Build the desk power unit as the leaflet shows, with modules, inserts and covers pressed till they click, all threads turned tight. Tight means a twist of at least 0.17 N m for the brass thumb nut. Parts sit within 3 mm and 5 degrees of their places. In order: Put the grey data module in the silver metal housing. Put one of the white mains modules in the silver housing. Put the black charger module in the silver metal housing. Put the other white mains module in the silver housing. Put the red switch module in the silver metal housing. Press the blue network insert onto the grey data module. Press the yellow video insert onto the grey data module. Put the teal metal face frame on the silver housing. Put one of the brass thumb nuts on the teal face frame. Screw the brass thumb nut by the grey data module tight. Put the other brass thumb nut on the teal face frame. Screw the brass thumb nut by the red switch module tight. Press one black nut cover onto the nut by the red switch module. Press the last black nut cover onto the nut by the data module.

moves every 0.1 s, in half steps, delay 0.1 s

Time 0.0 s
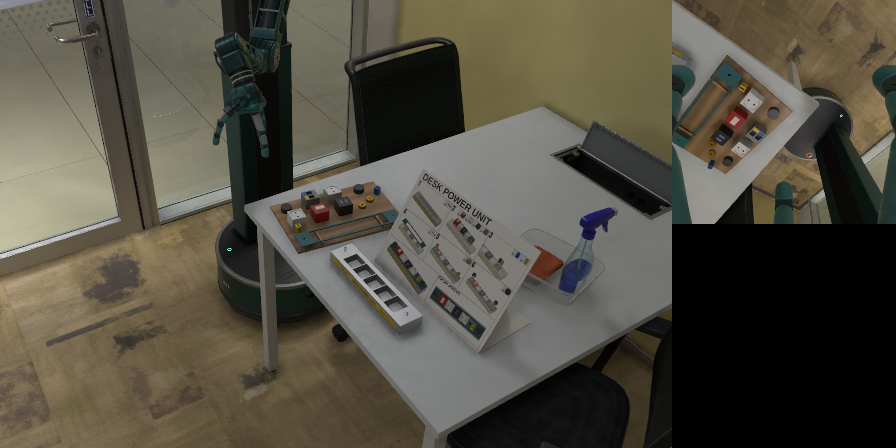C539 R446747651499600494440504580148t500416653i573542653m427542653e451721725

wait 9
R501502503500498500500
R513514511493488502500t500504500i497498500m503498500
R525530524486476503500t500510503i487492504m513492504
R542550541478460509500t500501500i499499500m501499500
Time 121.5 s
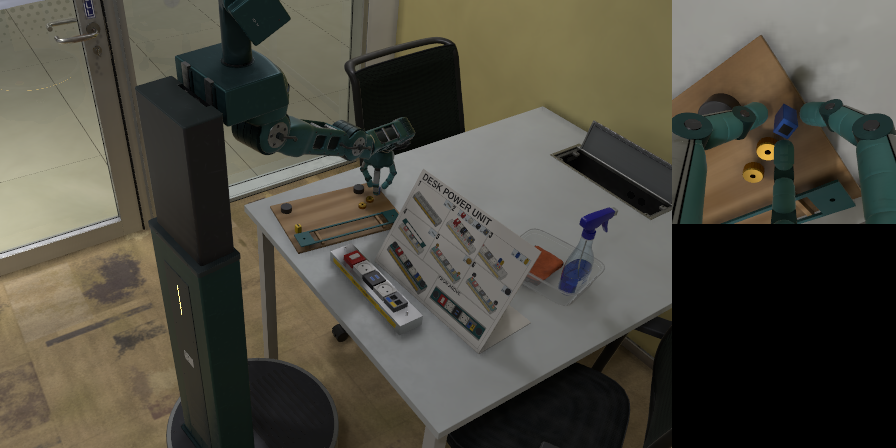C539 R539822705500600500578500437032t500476653i521512653m479512653e511744647

Rt500503500i497498500m503498500
Rt500505500i495497500m505497500
Rt500505500
Rt500505500i495497500m505497500
Rt500505500i495497500m505497500
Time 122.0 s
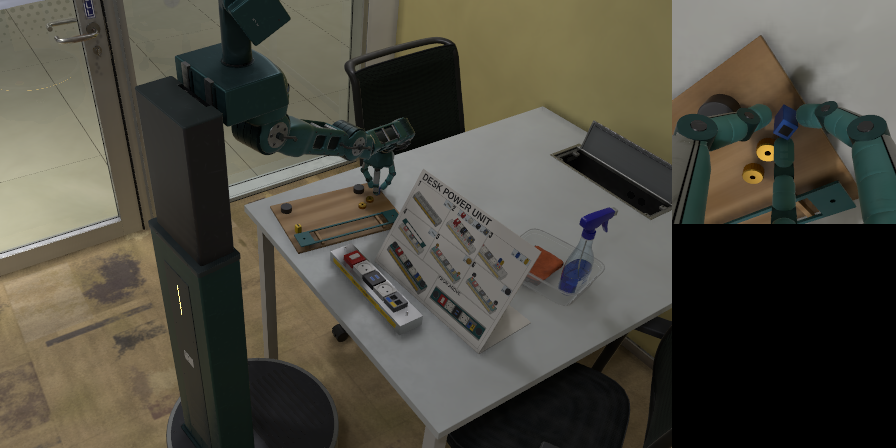C539 R539822705500600500578500437023t500480653i517510653m483510653e511744647

Rt500505500i495497500m505497500
Rt500505500i500500499m500500499
Rt500505500i500500499m500500499
R500502500t500501499i496498498m504498498
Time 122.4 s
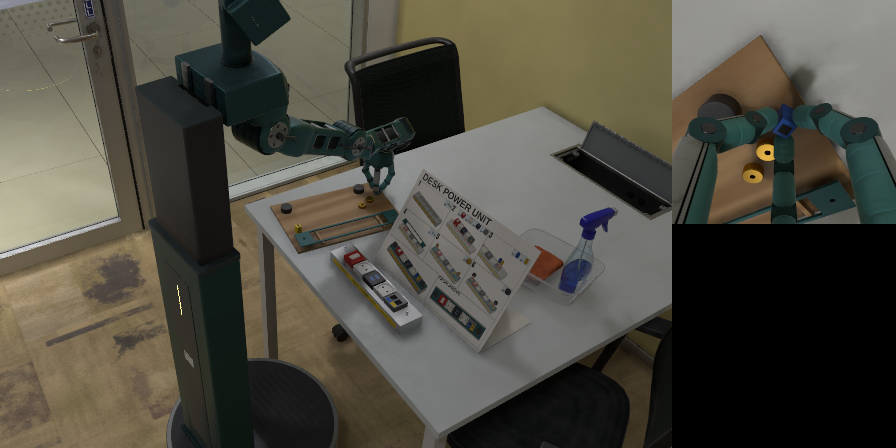C539 R539822705500600500578500437016t500486653i515509654m485509654e511744647

Rt500507495i485492493m515492493
Rt500514491i476486486m524486486
Rt500520488i471484480m529484480
Rt500518490
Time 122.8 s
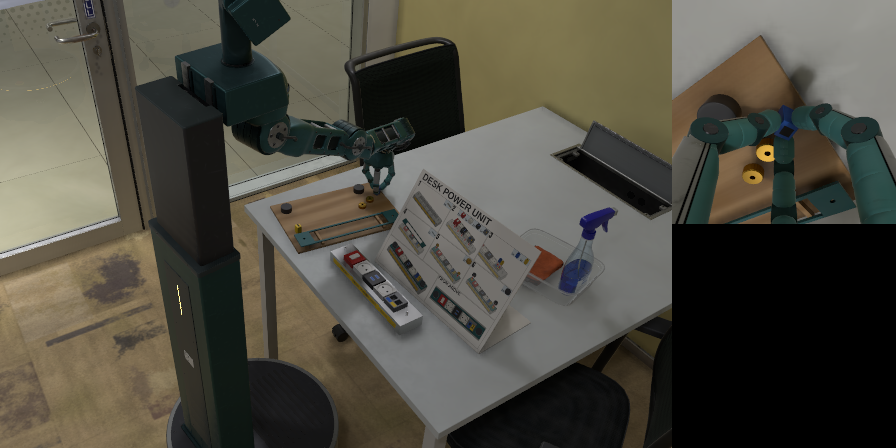C539 R539822705500600500578500437012t500489651i514508653m486508653e511744647

hold
hold
hold
R500494500i471485480m528485480
R500484500i471485480m529485480
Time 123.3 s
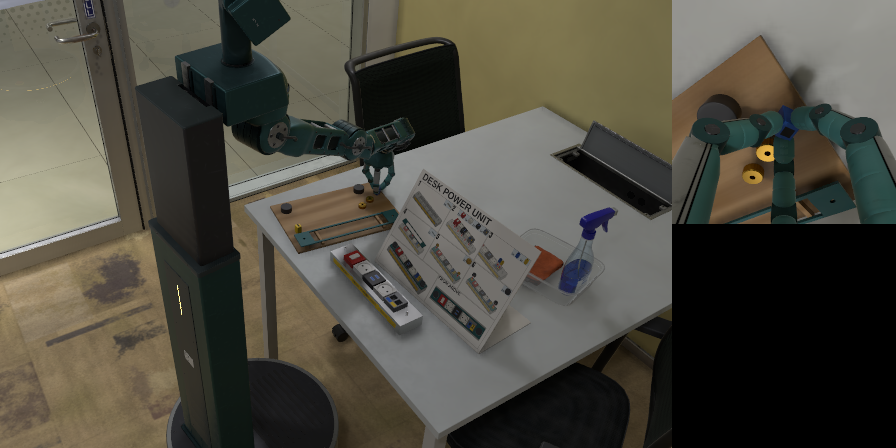C539 R539822705500600500578500437011t500490651i514508652m486508652e511744647

R502466501i471485480m529485480
R502454501501498498500i471485480m529485480
R509454499504490489500i471485480m529485480
R518466499506480479500t500516491i471485480m529485480
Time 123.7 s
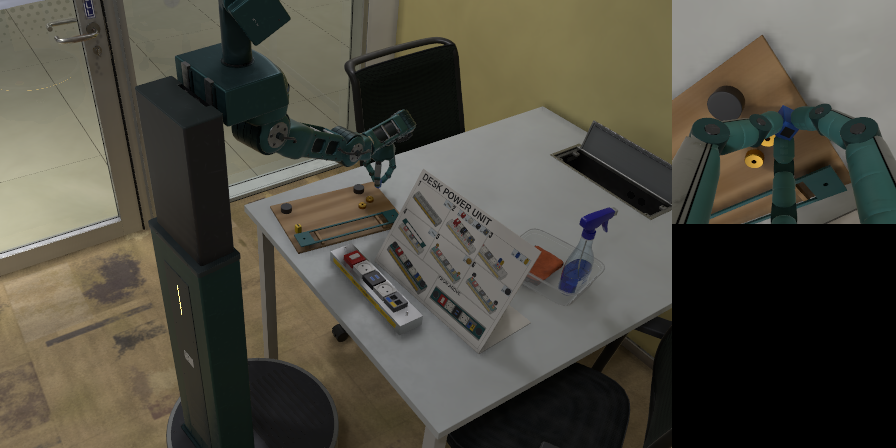C539 R540814705502600501579499438011t500490651i514508652m486508652e510748646

R530490501510464463500i471485480m529485480
R537510504513452451500i471485480m529486480
R536520502513444447500i471485480m529486480
R533514503509440445500i471486480m529486480
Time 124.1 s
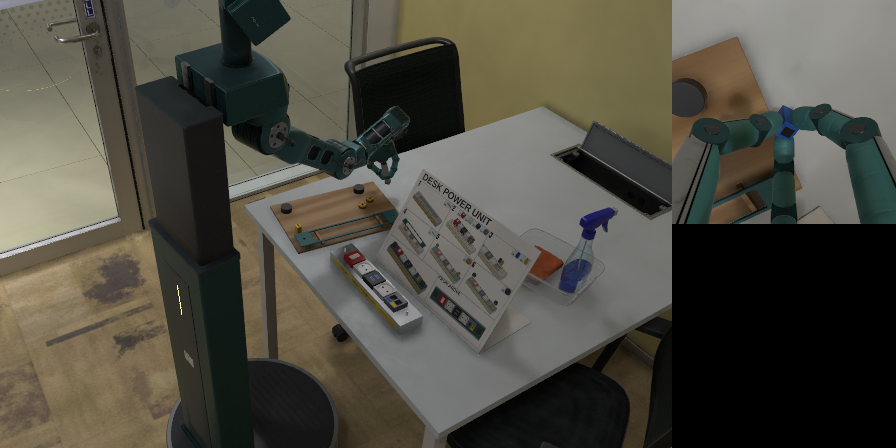C539 R547813706528595514590479462011t500490651i514508652m486508652e505756642

R525508503506438447500i471486480m529486480
R516500502504436448500i471486480m529486480
R505496498499436448500i470486480m529486480
R498494495495436448500i470486480m529486480
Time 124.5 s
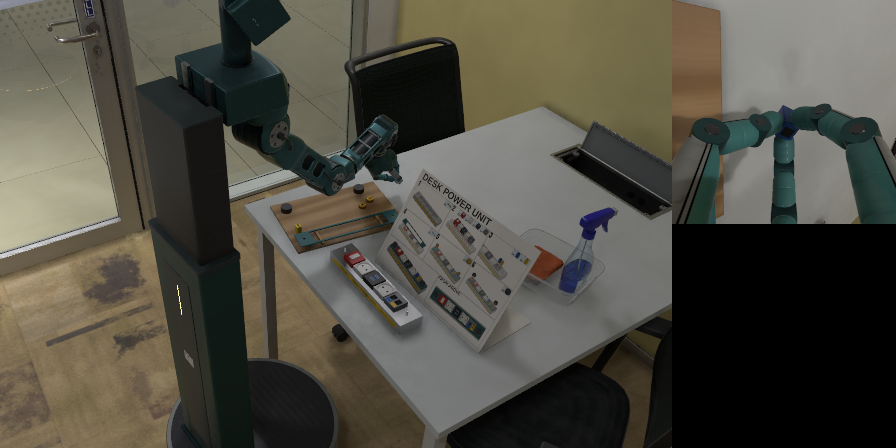C539 R553814707550578537584445502011t500490651i514508652m486508652e498766636

R488492491492434449500i470486480m530486480
R480492485490434451500i470486480m530486480
R472492478483434452500i470486480m530487480
R467492474477434454500i470486480m530487480
